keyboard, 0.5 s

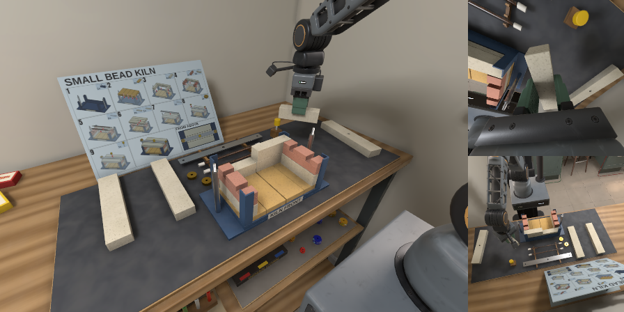R 193 243 599, 1 100 0, 38 0 92, 29. Base. Camera 410, -1 57 82, 100 1 0

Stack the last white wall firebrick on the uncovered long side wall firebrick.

> a89 r37 s81 q25 x15
